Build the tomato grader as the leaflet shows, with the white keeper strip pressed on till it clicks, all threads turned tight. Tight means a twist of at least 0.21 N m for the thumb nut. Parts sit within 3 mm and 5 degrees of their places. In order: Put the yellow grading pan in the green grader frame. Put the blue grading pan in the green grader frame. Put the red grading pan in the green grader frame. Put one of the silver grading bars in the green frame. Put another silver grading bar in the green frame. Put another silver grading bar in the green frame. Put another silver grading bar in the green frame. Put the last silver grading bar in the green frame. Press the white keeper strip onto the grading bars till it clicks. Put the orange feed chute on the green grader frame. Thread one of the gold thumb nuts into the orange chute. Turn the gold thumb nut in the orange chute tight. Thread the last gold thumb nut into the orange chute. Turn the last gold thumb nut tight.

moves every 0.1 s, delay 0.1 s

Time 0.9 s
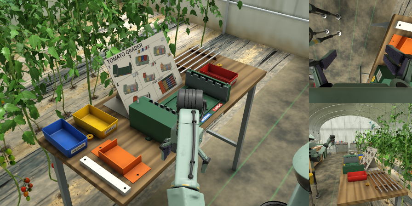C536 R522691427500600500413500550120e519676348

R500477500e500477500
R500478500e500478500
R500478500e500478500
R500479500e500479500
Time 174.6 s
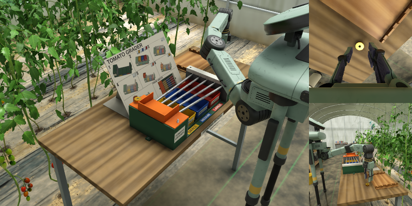C536 R596724665500600499514501599044e566668580

hold
hold
hold
R502508498
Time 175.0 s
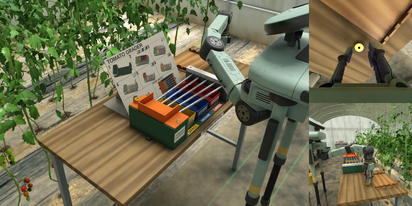C536 R596726665500600500513500599044e565670581

R503516497
R502520498
R501518499
R501514499
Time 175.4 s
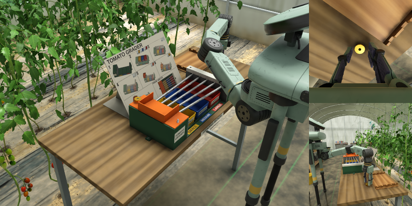C536 R597732665500600500514500599044e564672580

R500510500
R500505500
hold
hold
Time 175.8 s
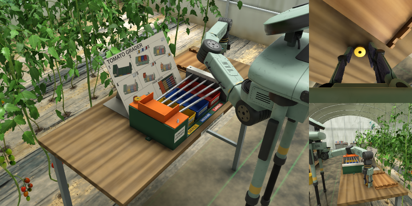C536 R597736664500600500514500599044e563674581

R500500500500499500460
R500500500500500500460
R500500500500500500460
R500500500500500500464
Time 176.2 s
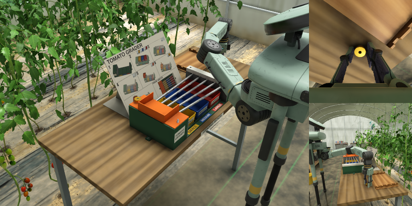C536 R597736664500600500513500599032e563674581

hold
hold
hold
hold
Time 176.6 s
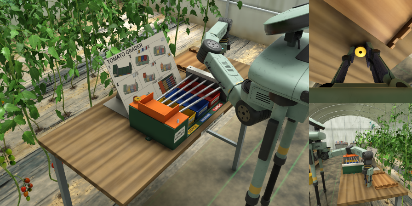C536 R597736664500600500513500599028e563674581

hold
hold
R500486500500499500500
R499472498500498500500
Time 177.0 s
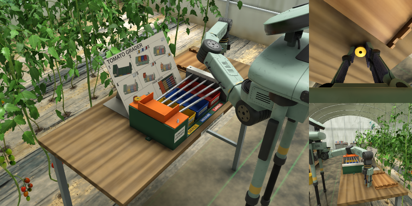C536 R597736664500600500513500599028e563674581

R497457492500495500500
R493454484500493500500
R488456473500491500500
R484464463499490500500
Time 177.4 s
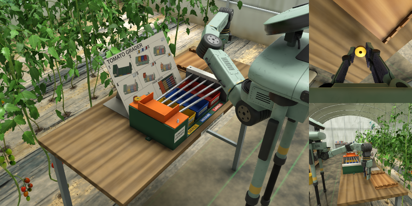C536 R595718660500600501505499600028e561665577

R481473457499489499500e462486469
R479481453499489499500e457499468
R478488451499488500500e458503465
R478491450499487500500e463497461
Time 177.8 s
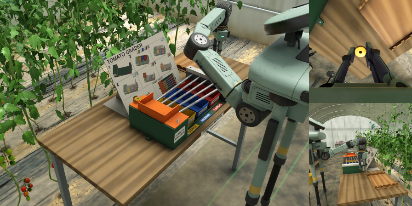C536 R586707641500600501489499599028e545658564

R478493450499486499500
R478494449499486499500
R478494449498486500500e473499457
R478494449498485500500e473507458
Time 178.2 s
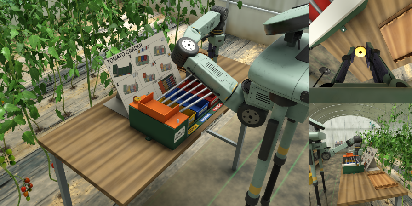C536 R577704620500600501469499595028e530655546

R478494450499484499500e476505455
R478494449499484500500e481498449
R478493448499484500500e485497447
R478494449499484500500
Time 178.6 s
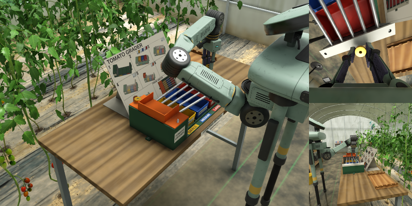C536 R567701599500600501449499586028e520656526

R477494449499483499500
R478494450499484499500e499494440
R478493449499484499500e503495438
R478493448499484500500e506499439
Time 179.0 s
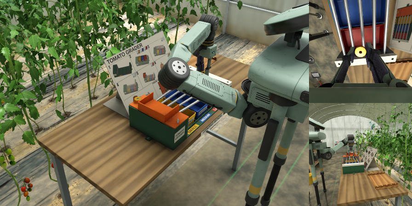C536 R557699578500600501430499571028e517655502

R477493448499484500500e508505441
R477494448499485500500e512506440
R477494449499485499500e523498438
R478493449499485499500e528498439
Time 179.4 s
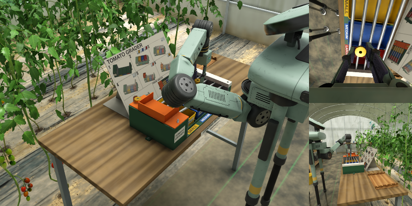C536 R548696556500600500416500554028e520656476

R478493449499486500500e532501442
R478493450499487500500e536501445
R478493450499488500500e539501450
R477493449500488500500e542502454
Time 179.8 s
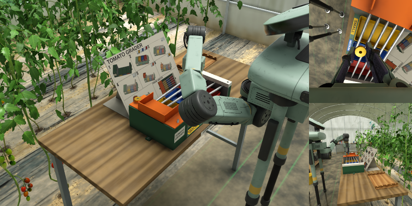C536 R538693535500600500407500536028e533656451

R477493449500489500500e544502459
R477493449500489500500e543503465
R479495451499491500500e541502471
R480498454499492500500e534505478
